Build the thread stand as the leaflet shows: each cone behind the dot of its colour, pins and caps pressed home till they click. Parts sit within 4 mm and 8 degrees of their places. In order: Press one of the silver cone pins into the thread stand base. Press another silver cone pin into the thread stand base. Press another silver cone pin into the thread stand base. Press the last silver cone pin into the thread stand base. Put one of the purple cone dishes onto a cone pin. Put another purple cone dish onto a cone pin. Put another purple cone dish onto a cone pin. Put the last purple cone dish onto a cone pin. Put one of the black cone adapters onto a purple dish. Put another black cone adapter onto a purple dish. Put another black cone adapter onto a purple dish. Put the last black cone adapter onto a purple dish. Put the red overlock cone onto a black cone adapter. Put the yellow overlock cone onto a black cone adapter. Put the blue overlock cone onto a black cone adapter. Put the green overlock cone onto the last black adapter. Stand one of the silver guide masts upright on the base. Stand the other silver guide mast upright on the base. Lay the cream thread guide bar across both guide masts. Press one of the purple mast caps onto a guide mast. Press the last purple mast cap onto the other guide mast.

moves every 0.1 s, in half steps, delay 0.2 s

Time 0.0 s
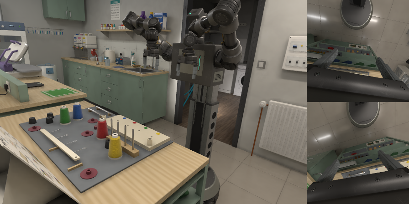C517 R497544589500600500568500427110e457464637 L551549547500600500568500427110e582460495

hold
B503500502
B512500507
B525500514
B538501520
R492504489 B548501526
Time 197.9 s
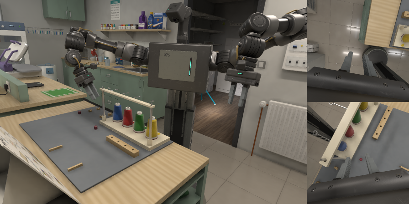C517 R429574489549587496493500400040e387500553 L579552426484598486433500574030e647474456

R499578501e494544489
R501572501
R500556500
R500538500
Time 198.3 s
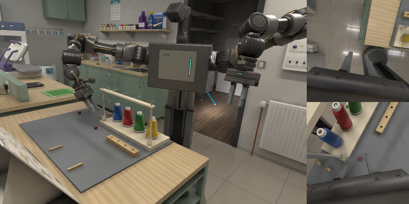C517 R428591489550586497494501400040e386508550 L579552426485598486433500574030e647474456

R500520500
hold
hold
hold
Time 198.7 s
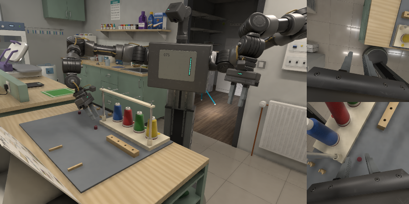C517 R428598489550586497494500400040e386511548 L579552426485598486433500574030e647474456

hold
R500526500
R500550500
R500560503
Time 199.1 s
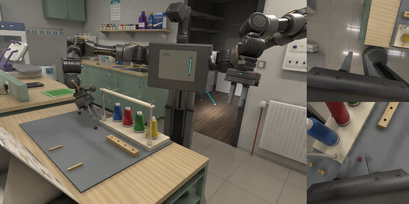C517 R428598489550587497494500400040e386511548 L579552426485598486433500574030e647474456

R500552500
R500538500
R500522500
R500510500
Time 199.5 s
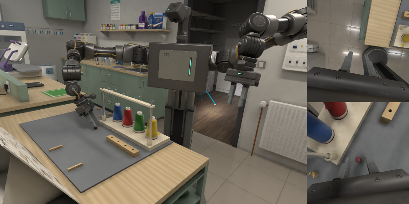C517 R428610489550586497494500400040e386517545 L579552426485598486433500574030e647474456

R500504500
hold
R500500500500498500460
hold
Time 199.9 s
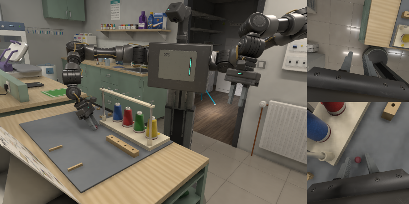C517 R428612489550587497494500400040e386518545 L579552426485598486433500574030e647474456

hold
hold
hold
hold
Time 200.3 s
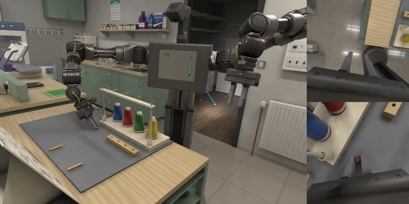C517 R428612489550586497494500400017e386517545 L579552426485598486433500574030e647474456

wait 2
R500494500 L500496500
R500484500e499482501 L500484500e500484500
R500468500e500464500 L500468500e500468500
R501454501e499454501 L501454501e500456500
R500444503e499450504 L501444501e500450503
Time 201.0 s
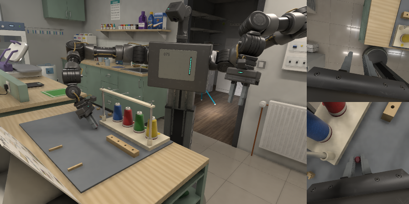C517 R428608489550586497494500400017e386514545 L579549426485598486433500574030e647471457

R500446503e499450504 L500446500e500450503
R500452500e500454500 L500452500e500454500
R500458500e500456500 L500456500e500456500
R500458500e500456500 L500458500e500458500
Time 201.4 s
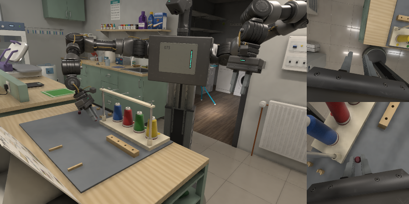C517 R428598489550587497494500400017e386504545 L579538426484598486433500574030e647461457

R500458500e500458500 L500460500e500458500
R500464500e500460500 L501464501e500462497
R500472500e501466496 L501472501e500466494
Le500480497
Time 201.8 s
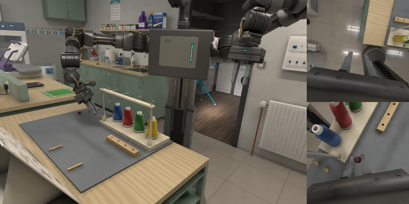C517 R428589489550586497494500400017e386495545 L579530426485598486433500574030e647452457

hold
hold
hold
hold
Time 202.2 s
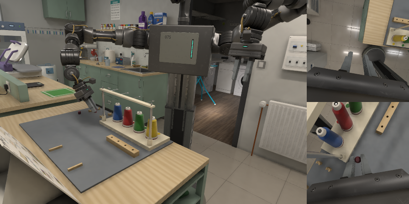C517 R428588489550586497494500400017e386493545 L579528426485598486433500574030e647450456

R501494501500502500500
R500474503500512500500
R499448507500524500500
R499426510500534500500
R499418513500536500500
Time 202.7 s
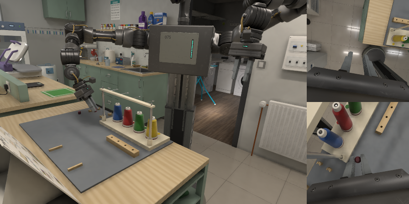C517 R428585489550587495489500401017e385492550 L579528426485598486433500574030e647450456

R499412513500538500500
R498414511500538500500
R498420509500536500500
R499432507500530500500
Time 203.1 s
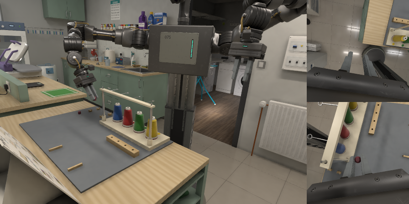C517 R427568492546587482463500407017e384488566 L579528426485598486433500574030e647450456

R499452507501522499500
R499472504501512499500
R499488501500506500500
R500496500
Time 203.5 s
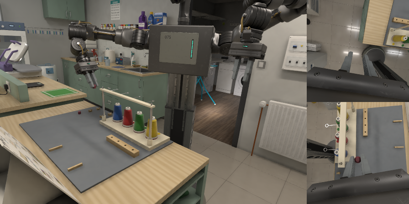C517 R427555494542587473446500416017e384488573 L579528426484598486433500574030e647450456

hold
hold
R512500516
R521500533
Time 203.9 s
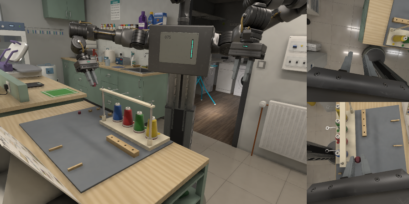C517 R427554494541587472444500417017e384487573 L579528426485598486433500574030e647450456

R527502544
R527502544
R526502543
R521504536
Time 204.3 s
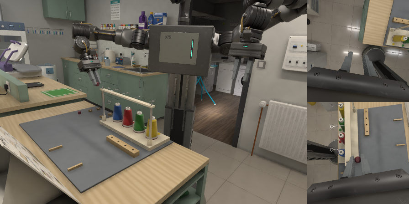C517 R431555500541587472444499417017e384490580 L579528426485598486433500574030e647450456

R515508522
R506514508
R501516501
R500514500
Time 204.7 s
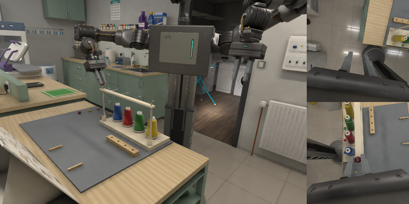C517 R435556506541587472445499417017e385492583 L579528426485598486433500574030e647450456

R500508500
hold
R500500500
hold
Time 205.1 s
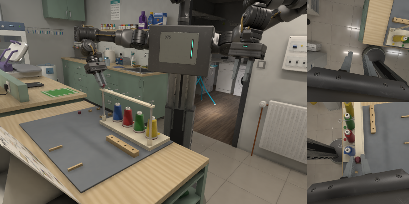C517 R435558506541587472445500417017e385492583 L579528426485598486433500574030e647450456

hold
R500506500
R500510500
R500512500
R500510500
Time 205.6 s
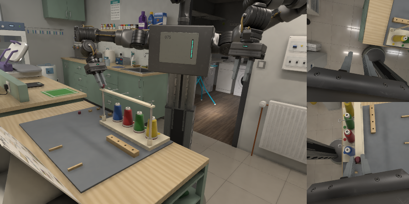C517 R435559506541587472445500417017e385492583 L579528426485598486433500574030e647450456

R500508500
hold
hold
hold
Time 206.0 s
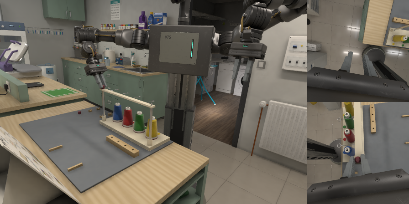C517 R435560506542587472445500417017e385493583 L579528426484598486433500574030e647450456

R499500501
R499494501
hold
hold
hold
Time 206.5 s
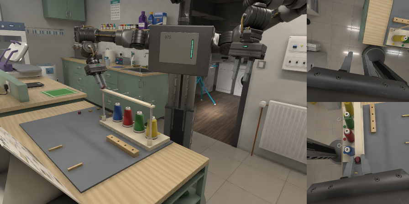C517 R435560506541587472445500417017e385493583 L579528426485598486433500574030e647450456

R500498500
R500498500
hold
R500498500
hold
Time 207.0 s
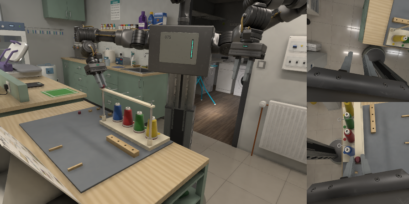C517 R435559506541587472445500417017e385493583 L579528426485598486433500574030e647450456

hold
hold
R500504500
R500508500
R500508500
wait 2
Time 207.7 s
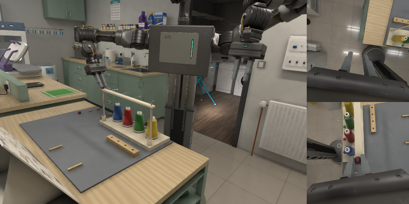C517 R435560506542587472445500417017e385493583 L579528426485598486433500574030e647450456

R500502500500500500517
hold
hold
hold
